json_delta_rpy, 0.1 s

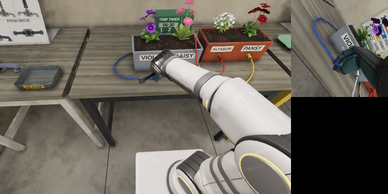R 443 87 902, 8 -12 -99, 99 14 7, 9, tips 13 29 104, 20 51 105, 6 51 105. Base. Head -3 53. Camera 13 155 1343, 60 -3 -80, -5 -100 0

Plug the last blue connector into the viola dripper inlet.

{"arm": {"position": {"x": 2.7, "y": 0.9, "z": 0.8}, "rotation": {"roll": -0.1, "pitch": -0.3, "yaw": 4.6}, "grip": 0.00}}
